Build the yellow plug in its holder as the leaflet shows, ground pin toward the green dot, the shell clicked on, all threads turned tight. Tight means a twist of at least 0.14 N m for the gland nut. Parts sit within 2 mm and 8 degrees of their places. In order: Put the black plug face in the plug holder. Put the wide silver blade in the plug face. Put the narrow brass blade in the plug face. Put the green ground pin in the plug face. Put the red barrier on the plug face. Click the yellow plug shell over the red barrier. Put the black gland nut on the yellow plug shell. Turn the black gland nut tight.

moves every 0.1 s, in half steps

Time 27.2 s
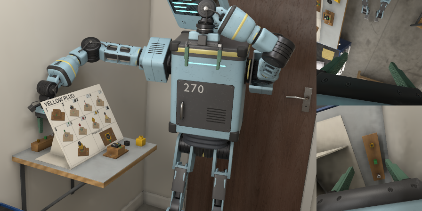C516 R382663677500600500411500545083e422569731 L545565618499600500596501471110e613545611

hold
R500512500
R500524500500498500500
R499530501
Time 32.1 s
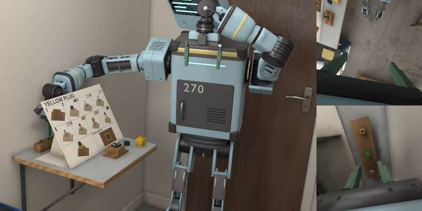C516 R385668686500600500411500545042e426593748 L545565618499600500596501471110e613545611

R512508525
R506506514
hold
R500502500
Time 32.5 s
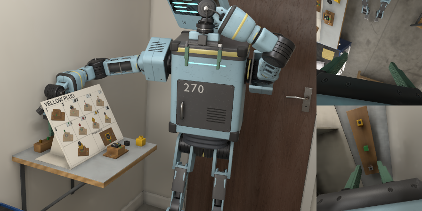C516 R387669688500600500411500545042e428596751 L545565619499600500596501471110e614545611

hold
R499500501500500500479
R496498501
R494496503499500499500
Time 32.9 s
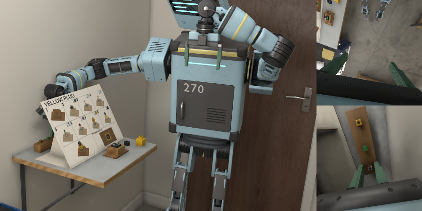C516 R386669689500600500411500545021e428597751 L545565619499600500596501471110e613545611

R496496501
R499498501
hold
hold
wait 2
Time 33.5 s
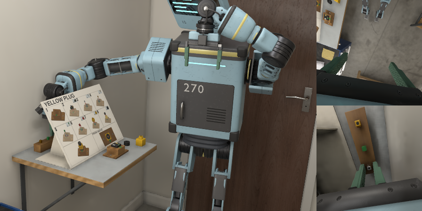C516 R386668689500600500411500545021e428597752 L545565619499600500596501471110e613545611

R500500500500500500479
hold
hold
hold
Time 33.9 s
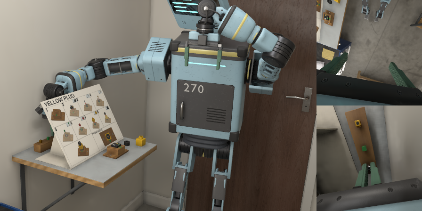C516 R386668689500600500411500545009e428597752 L545565619499600500596501471110e613545611

R500494500
R500482500
R500464500
R500448500
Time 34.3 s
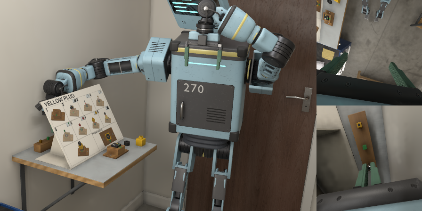C516 R386662689500600499411500545009e428597752 L545565619499600500596501471110e613545611

R500442494
R500442486
R492448468
R481456445
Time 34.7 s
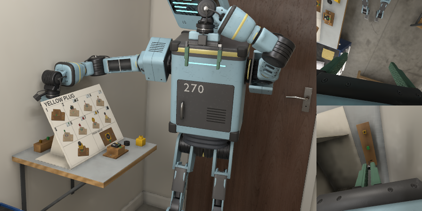C516 R385652686500600500411500545009e427593751 L545565619499600500596501471110e613545611

R471456430
R464446426500502500500e479374404
R469426434
R482406449499500501500
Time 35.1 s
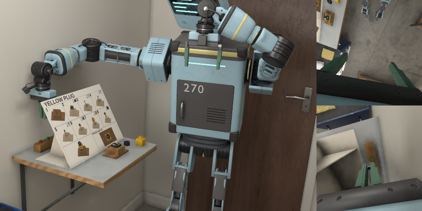C516 R379638669501600500411500545009e422570732 L545565618500600500596501471110e613545611

R491388472
R498380490
R504380499
R510382501
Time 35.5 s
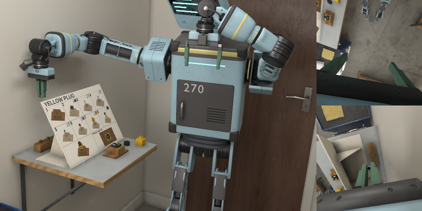C516 R379612666500600499411500545009e423561730 L545565619499600500596501471110e613545611

R530394498
R564414495e506484520
R595444494501498499500e502504530
R614474494e499522535
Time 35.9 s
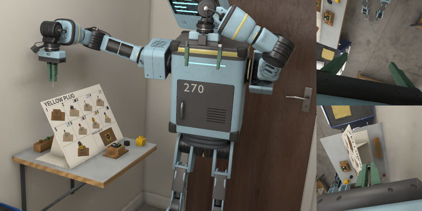C516 R391596665499600499411500545009e425557734 L545565618499600500596501471110e614545612

R623500494e496530527
R626508491e496528518
R624518493501500496500
R622532495
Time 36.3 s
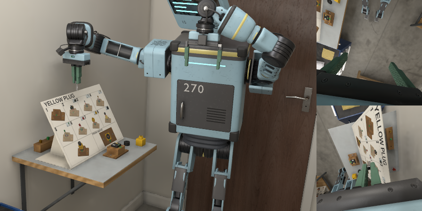C516 R420598664500600500411500545009e424562739 L545565619499600500596501471110e613545611

R615550497
R605566499
R592580500
R579594502
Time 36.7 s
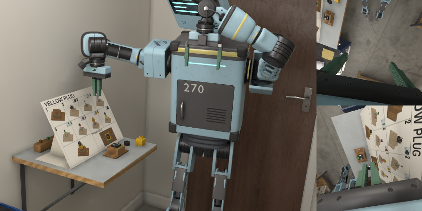C516 R441612664501600500411500545009e424566739 L545565619499600500596501471110e613545611

R568600502
R561604503500500500500e496506487
R552600504e495496476
R547592504
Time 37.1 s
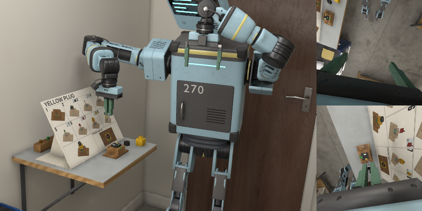C516 R453632665500600501411500545009e423566735 L545565618500600501596501471110e613546611

R538580504
R530574504
R521566504
R513558501
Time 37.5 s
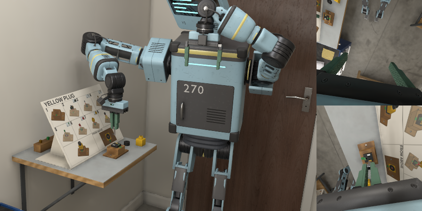C516 R460649666501600501410501545009e423562727 L545565619499600500596501471110e613546611

R506546500
R500536500
R500522500
R500510500
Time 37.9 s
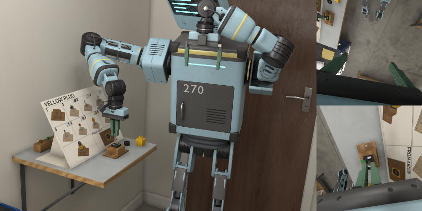C516 R460656666502600501410501545009e423562722 L545565619499600500596501471110e613546611

hold
hold
R497506500
R496514499499500501500
R496516499
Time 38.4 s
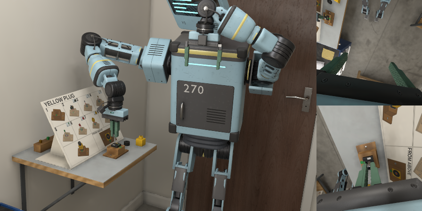C516 R460657666501600500410501545009e423563721 L545565619499600500596501471110e613546611

R499516499
R500518500
R500524500
R499526499
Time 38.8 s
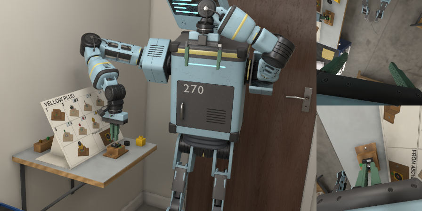C516 R460661666501600500410501544009e423563719 L545565619499600500596501471110e613546611

R499524499
R500518500
R500514500
hold
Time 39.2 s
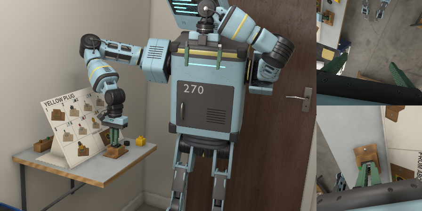C516 R460666666501600500410501545009e423564716 L545565619499600500596501471110e613546611

hold
R500500500500500500512
hold
hold
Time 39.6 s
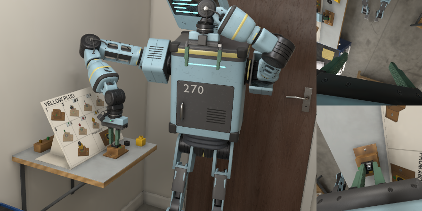C516 R460666666501600500410501544021e423564716 L545565618499600500596501471110e613546611

hold
R500498500
R500484500
R497464500
R492436500
